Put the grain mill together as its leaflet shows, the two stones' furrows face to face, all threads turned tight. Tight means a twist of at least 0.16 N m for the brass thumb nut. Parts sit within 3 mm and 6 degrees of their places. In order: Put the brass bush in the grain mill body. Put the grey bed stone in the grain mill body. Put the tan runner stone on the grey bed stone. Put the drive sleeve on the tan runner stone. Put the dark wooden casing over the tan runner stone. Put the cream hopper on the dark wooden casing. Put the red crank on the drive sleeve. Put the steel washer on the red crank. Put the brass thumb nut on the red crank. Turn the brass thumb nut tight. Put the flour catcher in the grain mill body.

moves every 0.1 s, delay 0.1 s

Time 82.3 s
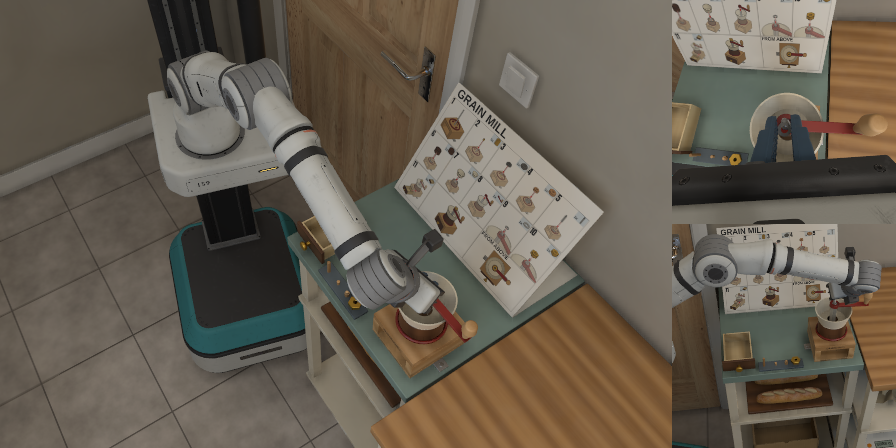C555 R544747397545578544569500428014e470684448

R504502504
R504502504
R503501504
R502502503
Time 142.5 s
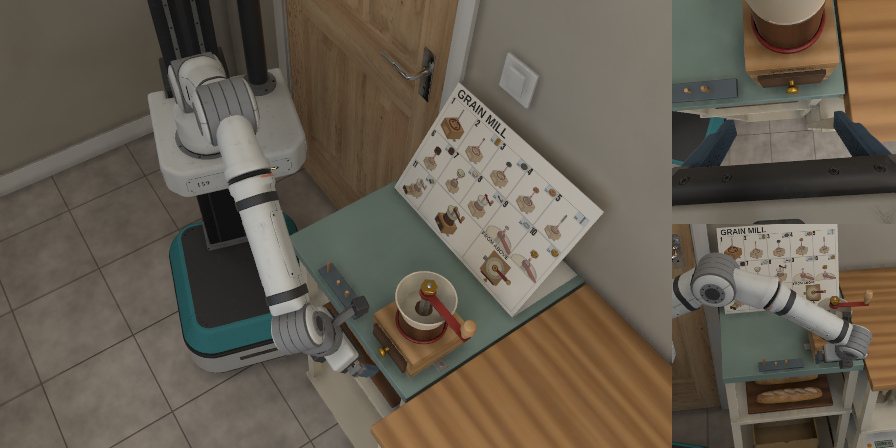C555 R512779380542587528555500417110e457686440

hold
hold
hold
hold
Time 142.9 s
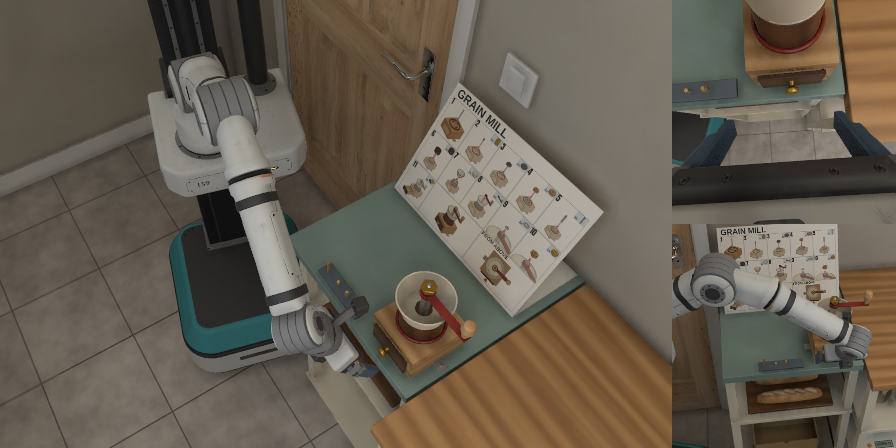C555 R512779380542587528555500417110e457686440

done
